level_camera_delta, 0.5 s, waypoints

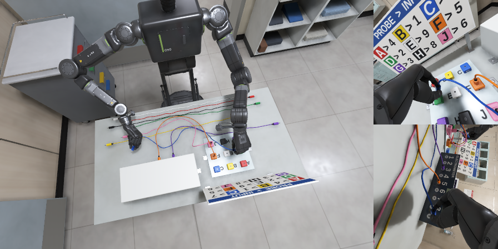R -351 929 227, -28 54 -79, 94 0 -33, 2, tips 14 35 124, 16 60 125, 6 44 64, -10 42 57, -22 42 52. L 215 884 197, -3 100 -5, -30 3 95, 3, tips 15 -34 125, 16 -59 126, 7 -45 64, -10 -42 57, -22 -41 51. Base. Camera 1003, -4 93 36, 100 5 0

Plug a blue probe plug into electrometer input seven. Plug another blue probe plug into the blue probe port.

R547516475500457500498t501508498i500492497m500500500r500500500l500500500 L444509435488496542497t501488496i502511496m500500500r500499499l500500500 B500500500
